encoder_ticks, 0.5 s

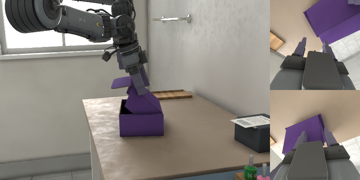R joints 6 0 -48 82 33 -71 46, 433 -7 962, 33 -2 -94, -49 -86 -15, 63. L joints 34 34 -51 85 -77 -38 58, 450 193 1008, 5 -13 -99, -86 -51 2, 59. Torso joints 702. Base. Camera 54 -996 1182, 33 92 -21, 94 -34 -3
2117,2052,1505,2985,2428,1237,2572,63,2433,2440,1472,3018,1174,1616,2708,59,702,0,0,2048

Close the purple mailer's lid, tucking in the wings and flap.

1998,1955,1908,3027,2105,1213,2365,63,2599,2399,1177,3110,1208,1623,2537,59,702,0,0,2048
